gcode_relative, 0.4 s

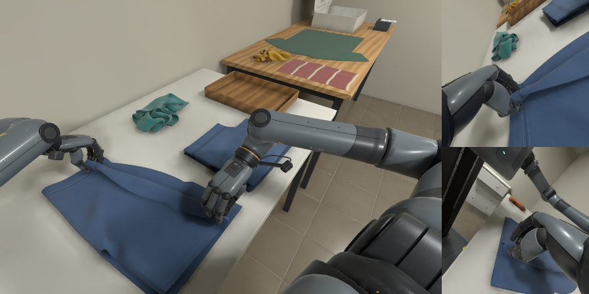R 351 -212 842, -8 38 -92, -20 90 39, 14, tips 17 32 123, 25 62 124, 6 63 124, -14 63 121. L 722 14 832, -1 -1 -100, -59 81 0, 19, tips 17 -29 124, 25 -64 125, 6 -64 125, -14 -64 121. Base. Head -35 42. Camera 119 -48 1319, 61 -43 -67, -57 -82 0

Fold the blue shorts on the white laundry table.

T1 G91 G1 X0.3 Y-1.4 Z1.2 A-1.8 B-0.3 C0.0 S28.6
T1 M100 (thumb) -0.1 -4.6 -0.2
T1 M100 (index) 0.6 5.9 -0.1
T1 M100 (middle) 0.0 6.1 0.0
T1 M100 (ring) -0.3 5.9 0.0
T2 G91 G1 X0.8 Y-3.3 Z0.6 A0.0 B0.0 C0.0 S30.4
T2 M100 (thumb) -0.1 5.4 -0.2
T2 M100 (index) 0.5 -5.1 -0.4
T2 M100 (middle) 0.0 -5.2 -0.3
T2 M100 (ring) -0.5 -5.6 0.0
